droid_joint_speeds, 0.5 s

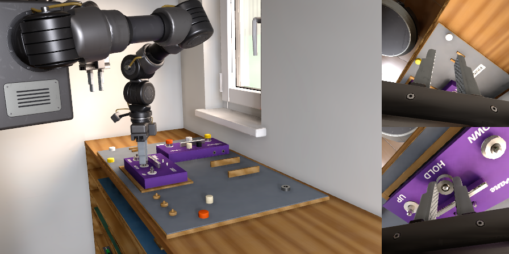R joints 97 0 -118 112 -62 -3 -119, 399 -32 71, 0 0 -100, 67 75 0, 24. L joints 130 51 -126 118 -76 19 70, 450 375 263, 0 0 -100, 99 14 0, 30. Torso joints 752. Base. Camera -218 -1070 420, 60 77 -21, 78 -62 -4

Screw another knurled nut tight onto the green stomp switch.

[-0.02, 0.00, -0.01, -0.01, 0.01, -0.01, -0.01, 1.00, 0.00, 0.00, 0.00, 0.00, 0.00, 0.00, 0.00, 0.73, 0.000, 0.000, 0.000, 0.000]
